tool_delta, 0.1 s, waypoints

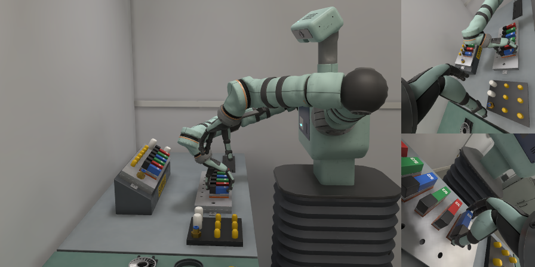R 62 488 1284, 0 100 0, 100 0 -8, 62, tips 13 1 105, 19 80 105, 0 71 105. L 45 297 1039, 0 100 0, 71 0 -70, 79, tips 13 7 104, 18 -84 105, 3 -86 105. Base. Camera 549, 0 22 97, 100 0 0

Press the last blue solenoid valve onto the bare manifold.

R503500496499498499519t500490500i500509499m502518499 L521484570500500536479t500488500i500509500m500510500 B500501500
